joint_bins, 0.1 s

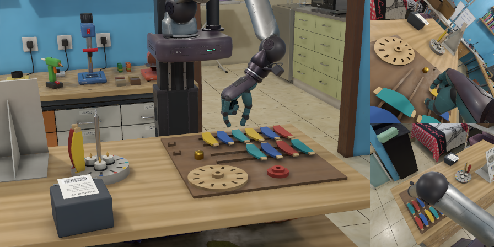R joints -28 58 -15 84 -29 55 126, 566 51 95, -3 -1 -100, 5 -100 1, 15, tips 15 26 124, 15 68 125, 6 43 74, -10 40 66, -22 39 60. Torso joints 830. Base. Camera 1966 -395 561, -93 20 -30, 21 98 -3

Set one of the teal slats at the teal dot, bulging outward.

125 132 128 125 129 129 132 37 128 128 128 128 128 128 128 128 128 128 128 128 128 128 128 128 128 128 128
